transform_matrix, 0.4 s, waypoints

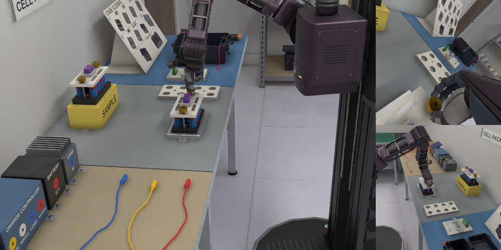R 429 -187 878, 0 0 -100, 0 -100 0, 16, tips 6 24 103, 21 54 105, 4 53 104, -8 35 48, -18 34 43. Base. Camera 519 1374 1562, -4 -89 -46, -100 7 -5
matrix: 1.000 0.001 0.003 0.429 0.001 -1.000 -0.001 -0.187 0.003 0.001 -1.000 0.878; gripper: 0.016; thumb: 0.006 0.024 0.103; index: 0.021 0.054 0.105; middle: 0.004 0.053 0.104; ring: -0.008 0.035 0.048; little: -0.018 0.034 0.043
base: 0.000 0.000 0.000

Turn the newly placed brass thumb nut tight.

matrix: 1.000 -0.011 0.002 0.429 -0.011 -1.000 0.004 -0.187 0.002 -0.004 -1.000 0.877; gripper: 0.004; thumb: 0.006 0.023 0.103; index: 0.021 0.055 0.105; middle: 0.005 0.054 0.104; ring: -0.008 0.034 0.048
